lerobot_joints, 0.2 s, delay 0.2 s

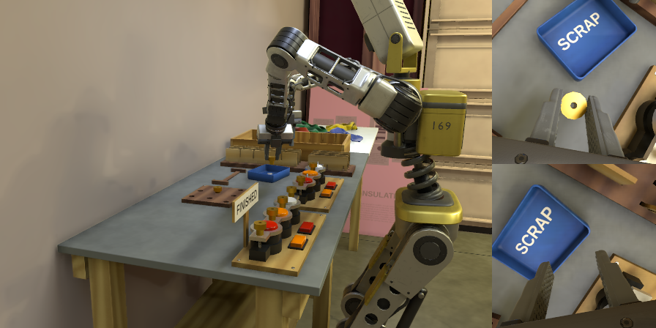R joints 115 53 -118 108 -78 79 101, 426 -247 127, 0 0 -100, -78 -63 0, 46. L joints 120 5 -129 101 -72 23 17, 433 -93 109, 20 -48 -85, -92 -39 0, 25. Torso joints 408. Base. Camera 65 1339 417, 30 -93 -22, -95 -31 0
{"right_j1.pos": 115.4, "right_j2.pos": 53.5, "right_j3.pos": -117.6, "right_j4.pos": 107.9, "right_j5.pos": -77.8, "right_j6.pos": 79.2, "right_j7.pos": 100.6, "right_grip.pos": 42, "left_j1.pos": 120.2, "left_j2.pos": 4.8, "left_j3.pos": -128.8, "left_j4.pos": 100.8, "left_j5.pos": -71.5, "left_j6.pos": 22.9, "left_j7.pos": 17.2, "left_grip.pos": 23, "t1.pos": 407.7, "forward.pos": 0.0, "left.pos": 0.0, "turn_left.pos": 0.0}

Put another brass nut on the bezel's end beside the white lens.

{"right_j1.pos": 115.2, "right_j2.pos": 53.4, "right_j3.pos": -117.8, "right_j4.pos": 107.9, "right_j5.pos": -78.0, "right_j6.pos": 78.9, "right_j7.pos": 100.7, "right_grip.pos": 42, "left_j1.pos": 133.2, "left_j2.pos": -11.1, "left_j3.pos": -127.2, "left_j4.pos": 106.6, "left_j5.pos": -79.8, "left_j6.pos": 17.4, "left_j7.pos": 49.8, "left_grip.pos": 20, "t1.pos": 409.4, "forward.pos": 0.0, "left.pos": 0.0, "turn_left.pos": 0.0}
